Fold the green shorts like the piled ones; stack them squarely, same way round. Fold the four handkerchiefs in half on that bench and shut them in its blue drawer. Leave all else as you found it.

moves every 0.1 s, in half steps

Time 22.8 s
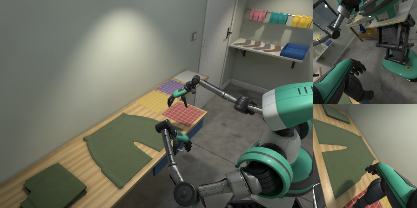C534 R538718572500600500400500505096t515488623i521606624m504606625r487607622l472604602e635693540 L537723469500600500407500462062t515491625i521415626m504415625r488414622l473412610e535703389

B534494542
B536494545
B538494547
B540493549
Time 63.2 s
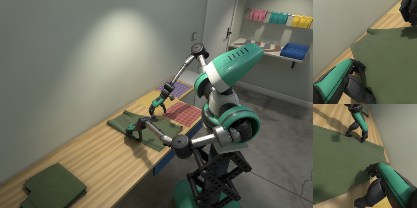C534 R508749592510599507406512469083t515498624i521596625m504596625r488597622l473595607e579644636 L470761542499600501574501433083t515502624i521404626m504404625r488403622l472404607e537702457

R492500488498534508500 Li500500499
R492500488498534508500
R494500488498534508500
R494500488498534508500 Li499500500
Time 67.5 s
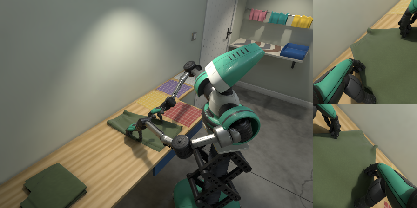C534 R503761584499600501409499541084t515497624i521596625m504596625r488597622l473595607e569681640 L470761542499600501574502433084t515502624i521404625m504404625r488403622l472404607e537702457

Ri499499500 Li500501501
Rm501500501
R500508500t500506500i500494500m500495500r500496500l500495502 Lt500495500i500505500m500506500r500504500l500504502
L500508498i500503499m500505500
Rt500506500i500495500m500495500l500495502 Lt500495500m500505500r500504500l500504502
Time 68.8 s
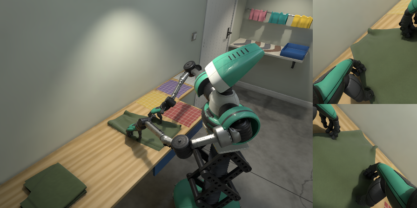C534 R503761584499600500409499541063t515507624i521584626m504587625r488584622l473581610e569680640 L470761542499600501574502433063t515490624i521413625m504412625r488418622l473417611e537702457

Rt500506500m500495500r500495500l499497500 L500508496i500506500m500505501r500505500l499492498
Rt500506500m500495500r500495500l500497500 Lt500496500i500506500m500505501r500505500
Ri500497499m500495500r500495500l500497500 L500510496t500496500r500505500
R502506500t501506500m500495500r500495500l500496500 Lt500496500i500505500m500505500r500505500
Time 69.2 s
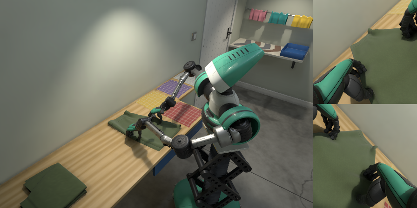C534 R503761584499600500409499541059t514510624i521584626m504584625r488579622l473577610e569680640 L469761542499600501574501433056t515486624i521417625m504414625r488423622l472411609e537702457

Rt501506500i500496499m500495500r500495500 Lt500496500i500505500m500505500r500505500
Ri500495500m500495500r500494500l500496500 Lt500496500i500505500r500505500
R500508500t500506500i500495500m500495500r499494500l500496500 Li500505500m500505500r500505500
Ri500495500m500495500r499494500l500496500 Lt500497500i500505500r500505500
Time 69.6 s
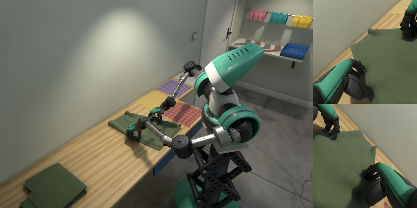C534 R503761584499600500409499541052t515513624i521579625m504580625r488571622l472572610e569681640 L469761542499600501574502433049t515482624i522419625m504417625r488431622l472410609e537702457

Rt500506500i500495500m500495500r500494500l500495500 Lt500496500i499505500m500505500r500505500
Ri500495500m500495500r500494500l500495500 Li499505500r500505500
Rt500506500m500495500r500494500l500495500 Lt500496500m500504501r500505500
R502506502i500495500r500494499l500494500 Lt500496500i500505500m500504501r500505500
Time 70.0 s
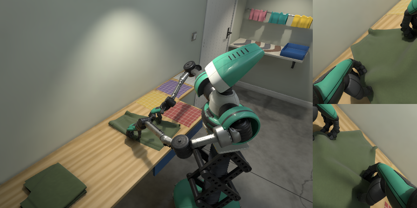C534 R503761584499600500409499541046t514515624i521575625m505576625r487564622l472566610e569681640 L470761542499600501574501433044t515480625i521422625m504420625r488437622l472410609e537702457

Rt501506500m499495500r500494499l500494500 Lt500496500i500505500m500504500r500506500
Rt500506500i500495500r500494500l500494500 L500510496t500496500i500505500m500505500r500506500
R500508500t500506500i500495500m500495500r500495500l500494500 Lt500495500i500505500m499505500r500506500
Rt500506500i500495500m500495500r500495500l500494500 Lt500495500i500506500r500506500
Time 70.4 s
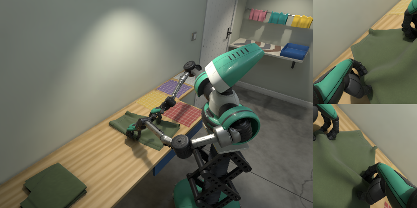C534 R503761584500600500409500541038t514518624i521571625m504572625r487557622l472558610e569680640 L470761542499600501574501433037t515476625i521425626m504423625r488444622l472410609e537702457

Rt501507500i500495500m500495500r500494500l500494500 Lt500495500i500506500m500505500r500506500
R502508502t501507500i500495500m500495500r500495500l501494500 L500510496t500494499i500506499m500505500r500506499
Rt501508500i499495500m500495500r500494500l501494499 Lt500494499i499507499m500505500r500506499
R502506502t500508500i499494500m500495500r500495500 Lm500505500
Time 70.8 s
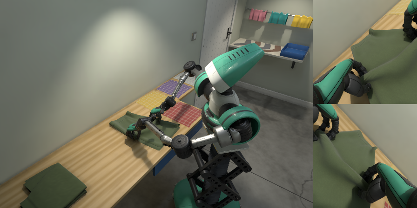C534 R503761584500600500409500541031t515521625i522567626m504567625r487552622l472552610e569680640 L470761542499600501574501433028t515471625i522429625m504427625r488450622l472410609e537702457

Rt500509500i499494500m500495500 Lm500504500
R500508502t500510499i500493499m500495500 Lt499497500i500504500m500504500
Rt500510499i500493499m500495500 Li500504500m500504500
Rt500505499i500493500m500495500 Lt500496500i500504500m500504500
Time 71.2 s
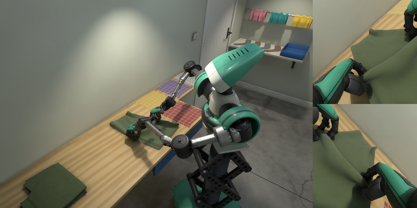C534 R503761584500600500409500541018t515528625i521560626m504562626r487548622l473549609e569680640 L470761542499600501574501433021t515468625i521433625m504431625r488453621l472410609e537702457

Rm500494500 Lt500496500i500505500m500504500
Ri500493499m500494499 Lt500495500i500505500m500504500
R502506502i500492499m500493499 Lt500495500i500506500m500504501
Ri500492499m500499499 L500510494t500494499i500507499m500505500
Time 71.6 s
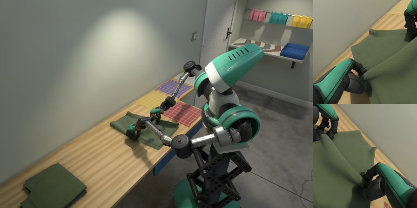C534 R502761584500600500409499541014t515527625i521556626m504558626r487548622l473549609e569680640 L470761542499600501574501433016t515466625i521436626m505434626r488453621l472410609e537702457

R502508500i500492498 L500510494t500493499i500502499m499505500
Rt501512497i499492497m500497499l500501500 Lt499493499m499506499
Rt503528491i498485494m500492498 Lt499493499m500503500
Rt505540482i497478489m500489495 L500508496t499496499i500502500m500502500r499493501
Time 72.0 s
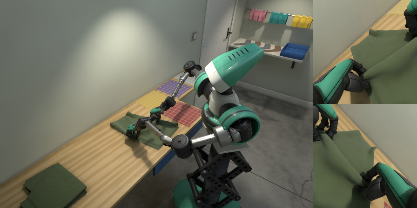C534 R502761584500600500409499541009t515530624i522553626m504556625r487548622l473549609e569680640 L470761542499600501574501433011t516463625i521437625m504437626r488453621l472410609e537702457

Rt505540480i497476488m500490495 Lt501482493i499510498m500505498r500491500l500501500
Rt505539480i497475488m501489495l500499500 L498510496t503469485i499518494m500510496
Rt506539480r501498499 Lt505461477i499522491m500513495l500502501
Rt506540480m501489495 Lt505464479l500503501
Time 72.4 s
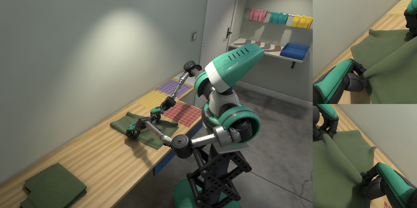C534 R503761584499600500409499541004t515534624i522553626m505554625r487549623l473549609e569680640 L470761542499600501574501433004t516457623i522439625m504438625r488446621l472411609e537702457

Ri497474487m500488494
Rt505540479i497473487 Ll501501500
Ll501500500
Rt506541479
L500508494
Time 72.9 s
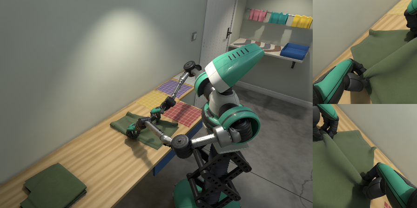C534 R502761584499600500409499541003t515534624i521553626m503553625r487549623l473549609e569680640 L470761542499600501574501433003t517457624i523439625m504439625r488445621l472413610e537702457

hold
Rm502488494 L498510496
L498510496
hold
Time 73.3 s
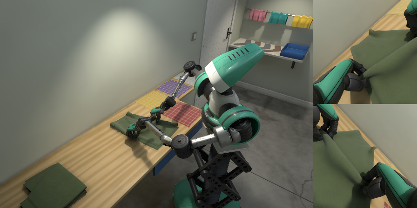C534 R502761584499600500409499541003t515534624i521553626m503553625r487549623l473549609e569680640 L470761542499600501574501433003t517457624i523439625m504439625r488445621l473413610e537702457

Ri497473486
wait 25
R502502500 L498504496
R502496500 L498498496
R502488500 L500490496
